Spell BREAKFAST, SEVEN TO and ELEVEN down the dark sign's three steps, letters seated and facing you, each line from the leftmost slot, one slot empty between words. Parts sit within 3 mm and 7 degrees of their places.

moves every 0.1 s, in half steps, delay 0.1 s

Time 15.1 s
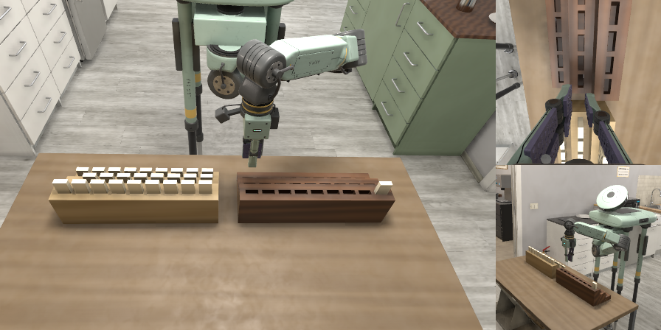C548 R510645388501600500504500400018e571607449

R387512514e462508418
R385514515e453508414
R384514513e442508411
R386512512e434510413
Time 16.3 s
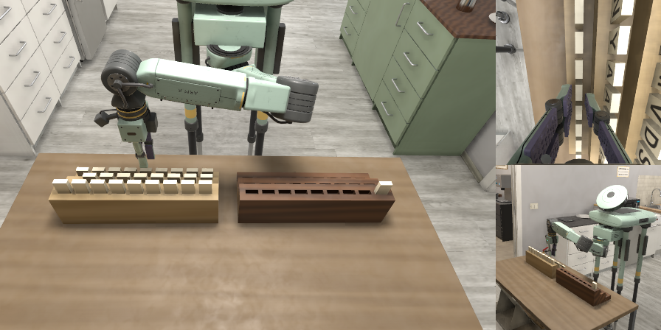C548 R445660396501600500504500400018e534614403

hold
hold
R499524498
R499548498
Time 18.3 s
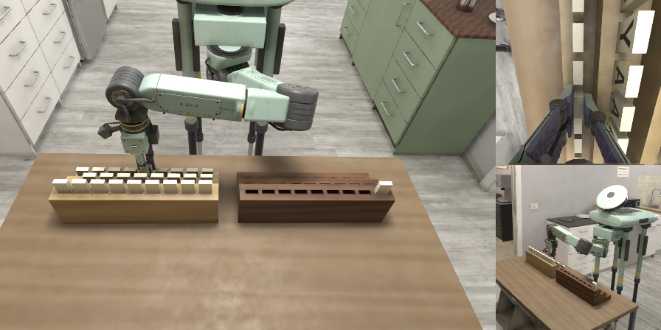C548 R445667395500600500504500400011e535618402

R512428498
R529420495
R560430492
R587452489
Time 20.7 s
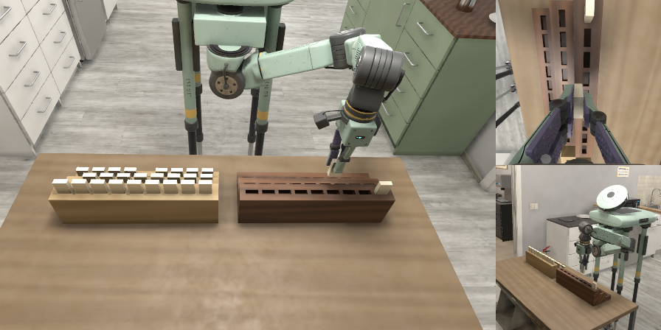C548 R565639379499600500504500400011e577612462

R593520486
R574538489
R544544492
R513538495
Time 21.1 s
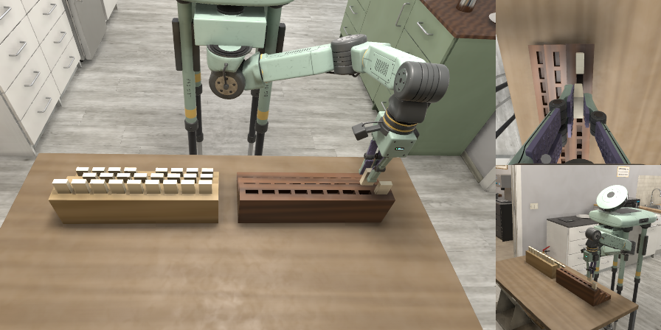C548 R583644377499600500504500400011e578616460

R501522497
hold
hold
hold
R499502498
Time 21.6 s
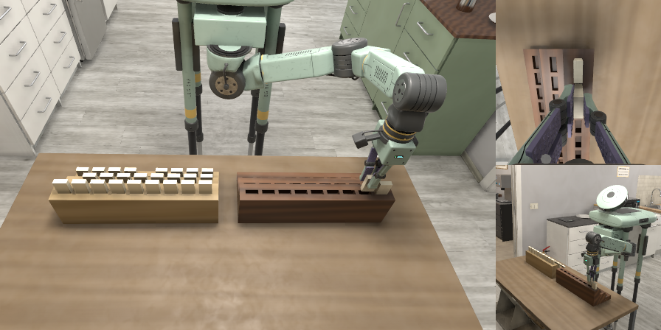C548 R584648376500600500504500400011e580619461

R497506499
R497510499
R500512500
R500512500e499496507
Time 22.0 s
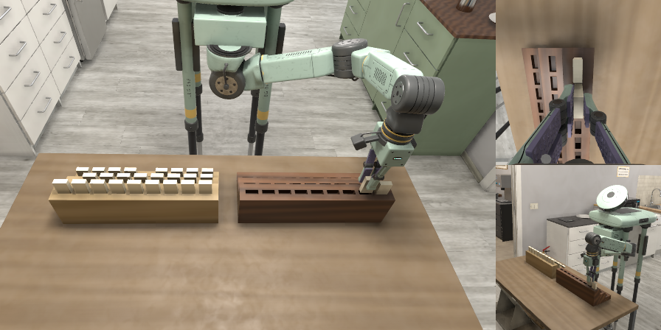C548 R583650376500600500504500400011e580619461

R500512500e499492510
R498510501e499494507
R500512500e500498504
R500512500e499496503
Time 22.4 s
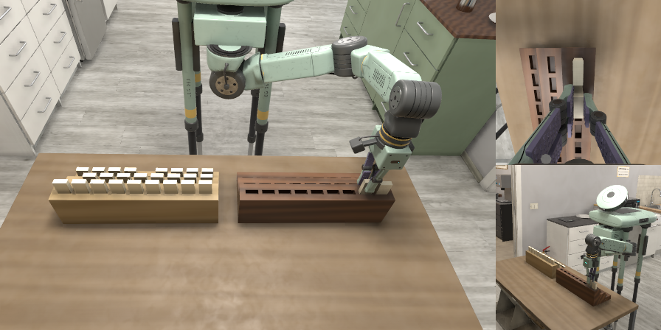C548 R584652376500600500504500400011e580619462

R500512500e500498504
R500508500e500498504
hold
hold
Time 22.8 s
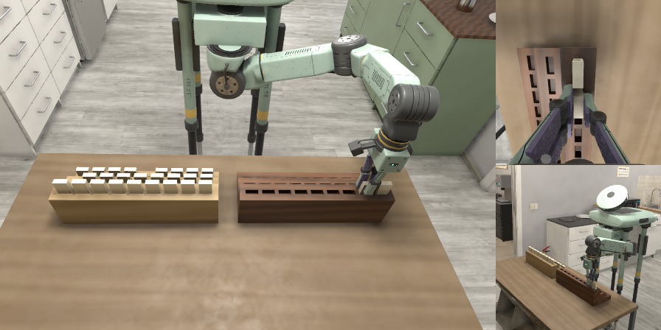C548 R584654376500600500504500400011e580618463

R500502500500498500510
R500502500500498500507
R500502500500500500500
hold
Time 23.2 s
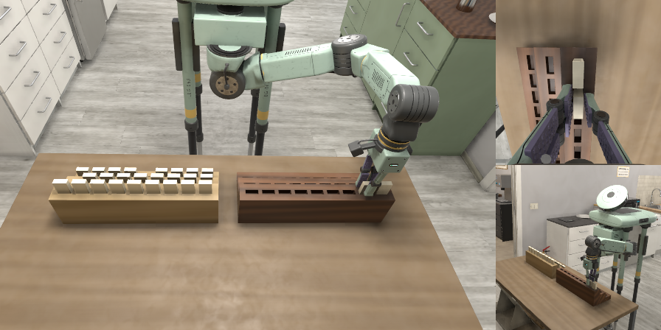C548 R584654376500600500505500400018e580618463

R500494500
R500478500
R496460500
R478438498
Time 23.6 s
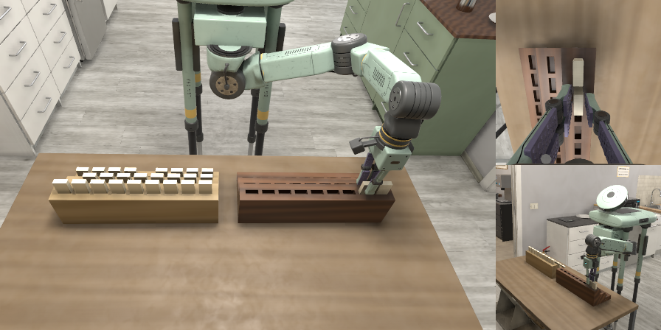C548 R584651376500600500505500400018e579617463

R455428497
R425444496e486476483
R405468497e490486485
R395486496
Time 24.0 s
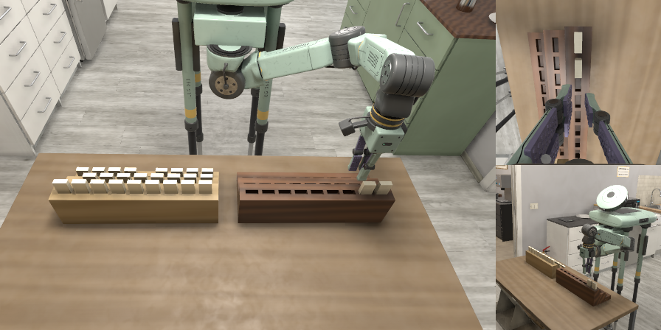C548 R572639376500600500505500400018e576611460

R392494495
R391498496
R392500495e489494467
R392500495e486496462
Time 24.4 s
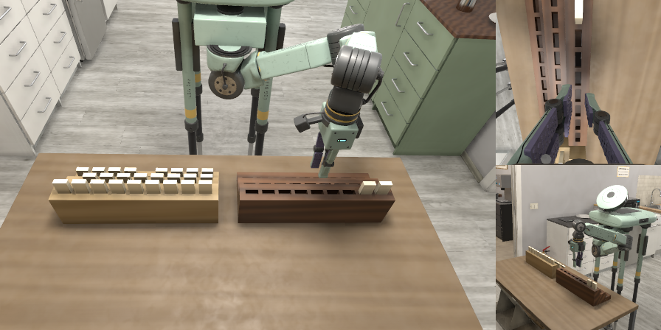C548 R549638375501600500505500400018e574608457

R392498495
R391498496
R392498495
R392498495
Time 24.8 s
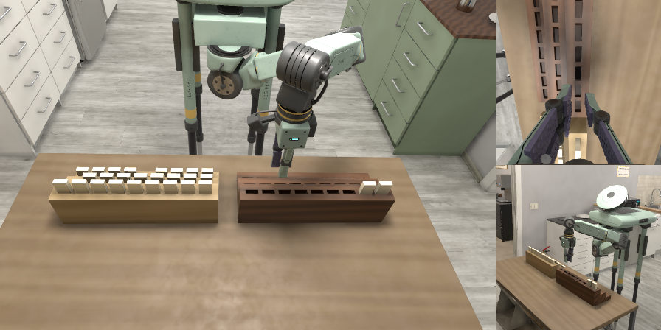C548 R526637374501600500505500400018e570606449

R391498496e471500438
R392498495e468504433
R391498493e460498435
R392498495e454504432
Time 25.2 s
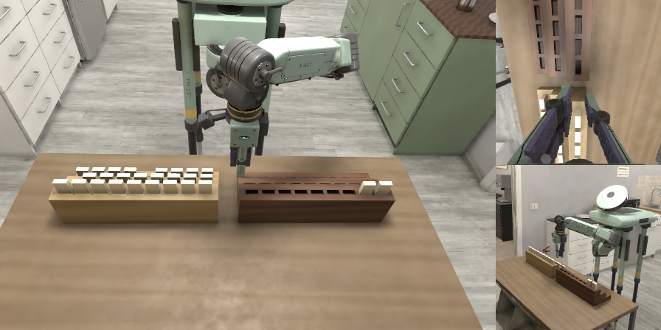C548 R503637373500600500505500400018e563604437

R391498496e449504432
R395500496
R398504497e442502440
R405520497e448520437
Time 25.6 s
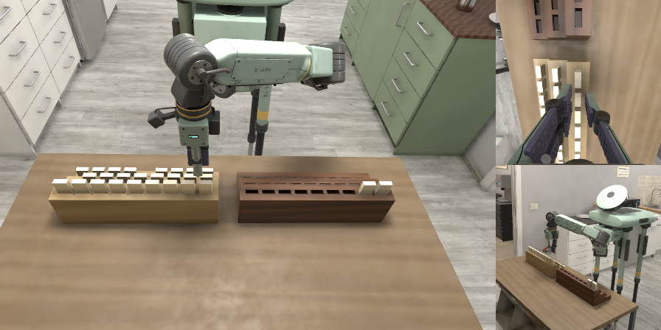C548 R480636372501600500505500400018e552603423

R422534495e458520452
R457536496
R484530500
R500518500
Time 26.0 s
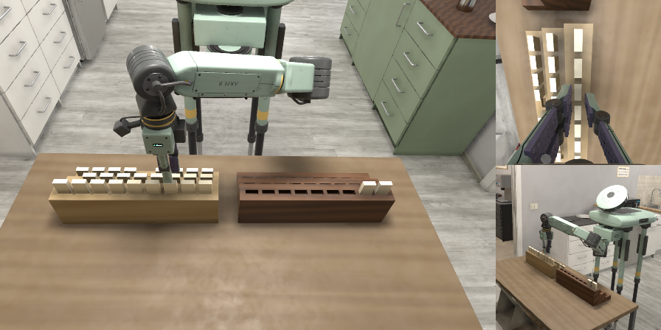C548 R466643371501600500505500400018e542606413

hold
hold
hold
hold
R501526502
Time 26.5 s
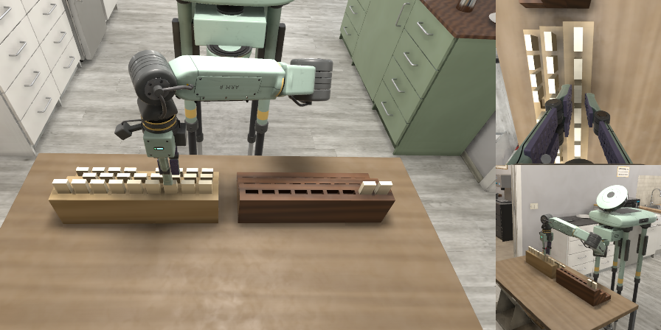C548 R466644371500600500505500400018e543607413

R501550502
R500548500
R500534500
R499516503
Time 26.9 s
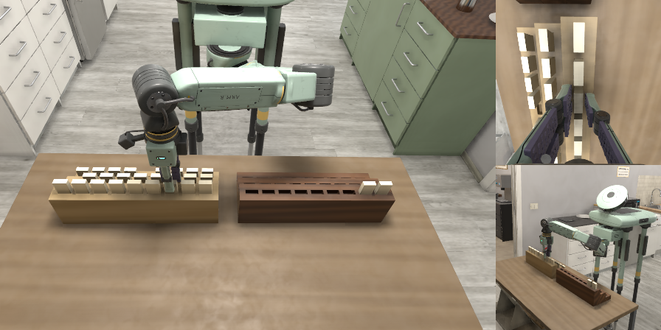C548 R466652371500600500505500400018e545610412

hold
R500500500
R502500499500500500482
hold
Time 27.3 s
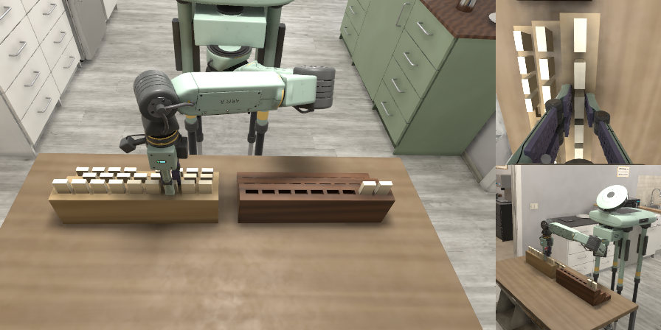C548 R466654372500600500505500400018e545611412

R500500500
hold
hold
hold
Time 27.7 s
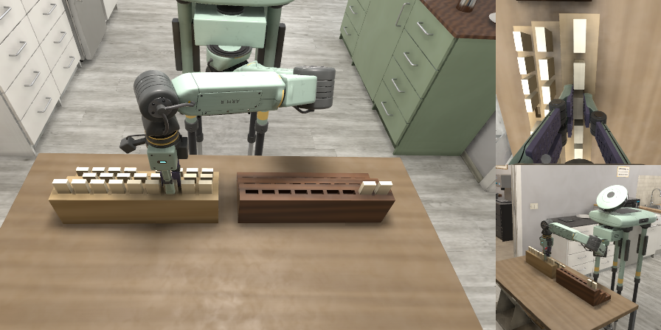C548 R466654372500600500505500400011e545611412

R500496500
R500482500
R500466500
R500450500
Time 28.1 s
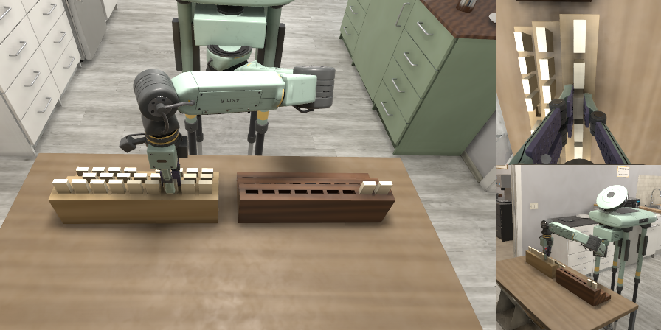C548 R466653371500600500505500400011e545610412

R502440499
R512430500
R530424502
R563442502
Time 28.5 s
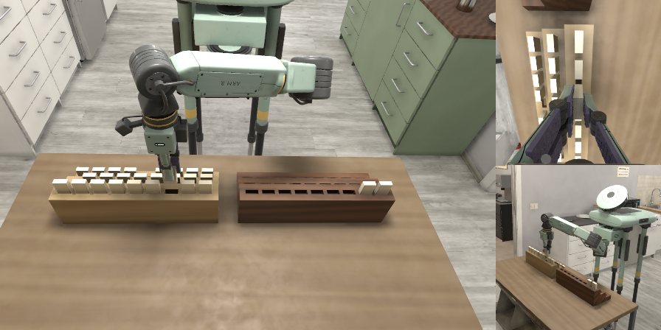C548 R467640371500600500505500400011e543605414

R591468503
R609492504
R614504504
R612510505
